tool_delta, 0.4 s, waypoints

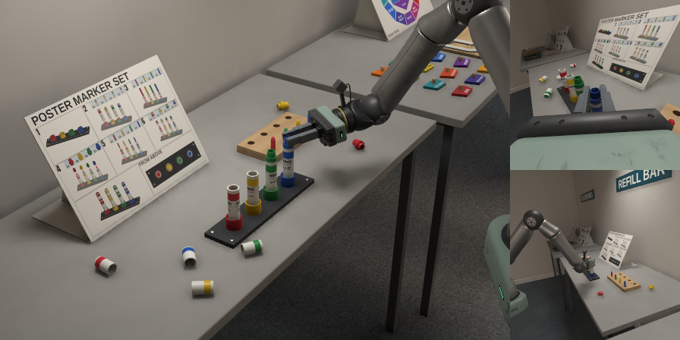R 71 796 1501, -93 17 -33, -33 1 94, 18. Base. Camera 1712, -1 51 86, 100 1 0

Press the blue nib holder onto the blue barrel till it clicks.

R499500499500500500519 B500500500
